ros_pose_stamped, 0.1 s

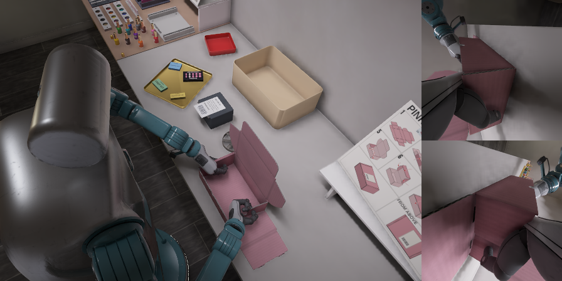R 477 -148 40, 89 -7 -45, 5 100 -7, 0, tips 20 35 108, 20 48 108, 6 45 62. L 464 63 24, 71 4 -70, -2 100 3, 5, tips 12 -35 124, 21 -54 124, 4 -55 124. Base. Camera 135 -437 1030, 28 51 -81, 88 -48 1
right_pose: {position: {x: 0.4766, y: -0.1479, z: 0.0395}, orientation: {x: 0.002, y: 0.852, z: -0.041, w: 0.522}}
right_gripper: {position: 0.0000}
right_thumb: {thumb_x: 0.0199, thumb_y: 0.0348, thumb_z: 0.1078}
right_index: {index_x: 0.0197, index_y: 0.0480, index_z: 0.1076}
right_middle: {middle_x: 0.0063, middle_y: 0.0452, middle_z: 0.0622}
left_pose: {position: {x: 0.4639, y: 0.0627, z: 0.0236}, orientation: {x: -0.006, y: 0.922, z: 0.018, w: 0.386}}
left_gripper: {position: 0.0049}
left_thumb: {thumb_x: 0.0120, thumb_y: -0.0350, thumb_z: 0.1235}
left_index: {index_x: 0.0212, index_y: -0.0544, index_z: 0.1243}
left_middle: {middle_x: 0.0043, middle_y: -0.0554, middle_z: 0.1240}
base: {forward: 0.0000, left: 0.0000, turn_left: 0.000}

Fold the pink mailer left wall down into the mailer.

right_pose: {position: {x: 0.4758, y: -0.1462, z: 0.0378}, orientation: {x: 0.001, y: 0.847, z: -0.038, w: 0.530}}
right_thumb: {thumb_x: 0.0210, thumb_y: 0.0576, thumb_z: 0.0911}
right_index: {index_x: 0.0237, index_y: 0.0310, index_z: 0.0922}
right_middle: {middle_x: 0.0064, middle_y: 0.0449, middle_z: 0.0630}
left_pose: {position: {x: 0.4654, y: 0.0641, z: 0.0222}, orientation: {x: -0.002, y: 0.920, z: 0.018, w: 0.391}}
left_gripper: {position: 0.0000}
left_thumb: {thumb_x: 0.0130, thumb_y: -0.0385, thumb_z: 0.1225}
left_index: {index_x: 0.0212, index_y: -0.0519, index_z: 0.1233}
left_middle: {middle_x: 0.0037, middle_y: -0.0549, middle_z: 0.1235}
